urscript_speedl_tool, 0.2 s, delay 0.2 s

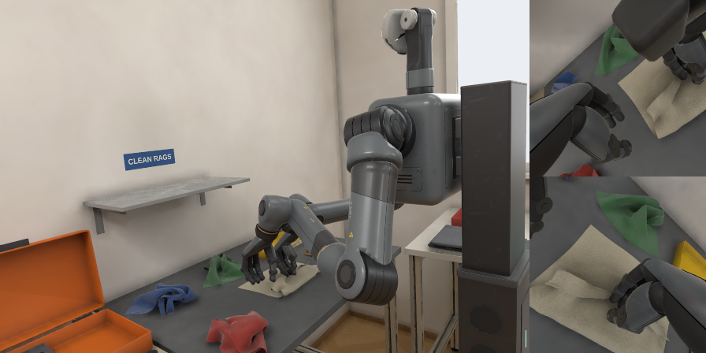R 46 470 1132, 24 95 -18, -74 30 60, 7, tips 17 35 123, 25 60 124, 6 58 125, -14 59 121. L -32 424 996, 15 98 -12, 76 -19 -62, 31, tips 17 -23 123, 26 -70 125, 6 -70 125, -15 -70 121. Base. Camera 502, -1 13 99, 100 8 0

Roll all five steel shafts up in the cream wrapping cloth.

speedl(in_tool([-0.001, 0.021, -0.008, 0.00, 0.00, 0.00]), a=5) # right
rq_move(234) # right
set_thumb([0.000, 0.000, 0.000]) # right
set_index([0.000, -0.011, 0.002]) # right
set_middle([0.000, 0.000, 0.000]) # right
set_ring([0.000, 0.000, 0.000]) # right
speedl(in_tool([0.000, 0.000, 0.000, 0.00, 0.00, 0.00]), a=5) # left
rq_move(209) # left
set_thumb([0.002, -0.039, 0.000]) # left
set_index([-0.005, 0.045, 0.000]) # left
set_middle([0.000, 0.042, -0.002]) # left
set_ring([0.003, 0.041, 0.000]) # left
set_base([0.000, 0.000, 0.00])
